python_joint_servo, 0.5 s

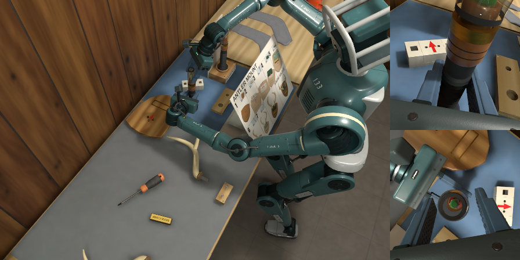R joints 117 17 -117 80 -73 54 21, 589 -24 205, 37 23 -90, 61 -79 4, 51. L joints 59 6 -41 39 -72 77 -87, 588 -30 81, -10 -94 -33, -99 11 0, 30. Torso joints 368. Base. Camera 294 907 1187, 17 -55 -82, -96 -27 -1
right.servo_j([2.035, 0.293, -2.046, 1.399, -1.268, 0.935, 0.366])
right.gripper.move(0.051)
left.servo_j([1.023, 0.113, -0.721, 0.681, -1.259, 1.351, -1.515])
left.gripper.move(0.030)
torso.move(0.368)
base.move(0.000, 0.000, 0.000)

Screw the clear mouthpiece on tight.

right.servo_j([1.928, 0.074, -1.979, 0.923, -1.065, 1.391, -0.073])
left.servo_j([1.024, 0.112, -0.721, 0.679, -1.258, 1.352, -1.516])
left.gripper.move(0.000)
